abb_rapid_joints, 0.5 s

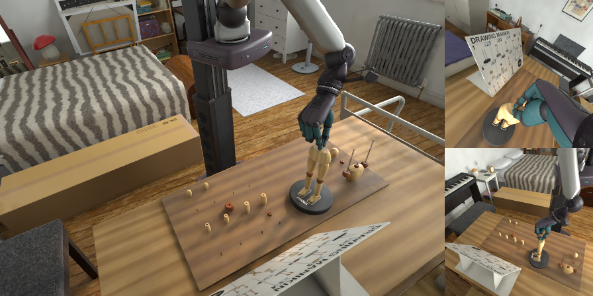R joints 34 54 30 95 95 -58 -28, 564 -222 243, 24 -5 -97, -18 -98 0, 0, tips 15 38 124, 16 52 126, 7 43 72, -10 40 64, -21 40 58. Torso joints 881. Base. Camera 764 -793 721, -55 53 -64, 74 67 -8
MoveAbsJ [33.8,53.9,30.0,94.7,95.3,-58.4,-28.3], vmax, fine, tool0;
g_MoveTo 0.0;
Set_thumb [15.3,37.9,123.9];
Set_index [16.5,52.0,125.7];
Set_middle [6.7,43.3,72.2];
Set_ring [-9.7,40.0,64.4];
Set_little [-21.1,39.6,57.9];
Set_torso [880.5];
Set_base [0.0,0.0,0.0];

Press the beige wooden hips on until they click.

MoveAbsJ [33.0,56.3,29.0,93.9,94.0,-57.8,-26.9], vmax, fine, tool0;
Set_thumb [16.3,49.2,120.8];
Set_index [18.3,39.5,121.2];
Set_middle [6.7,43.3,68.2];
Set_ring [-9.7,40.0,60.5];
Set_little [-20.9,40.0,54.4];
Set_torso [879.6];
Set_base [0.0,0.1,0.0];
